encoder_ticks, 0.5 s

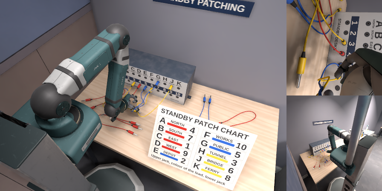R joints 9 77 129 -85 -60, 455 -85 74, 44 -60 -67, 82 57 3, 20, tips 19 22 107, 17 69 107, 7 44 74. Torso joints 792. Base. Camera -154 -431 963, 58 30 -76, 41 -91 -5
2152,2923,3514,1082,1363,20,19,22,107,17,69,107,7,44,74,792,0,0,2048

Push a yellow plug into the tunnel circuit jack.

2147,2802,3566,1151,1366,17,17,25,106,17,69,107,7,44,74,792,0,0,2048
